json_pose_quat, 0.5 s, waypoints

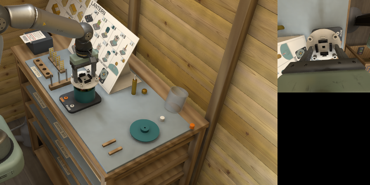R 485 61 147, 0 0 -100, -100 0 0, 75. Camera -62 -975 1100, 48 58 -66, 81 -58 8
{"arm": {"position": [0.485, 0.061, 0.147], "rotation": [0.001, 0.706, -0.708, 0.000], "gripper": 0.075}}

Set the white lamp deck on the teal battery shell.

{"arm": {"position": [0.486, 0.069, 0.136], "rotation": [-0.001, 0.706, -0.708, -0.001], "gripper": 0.070}}
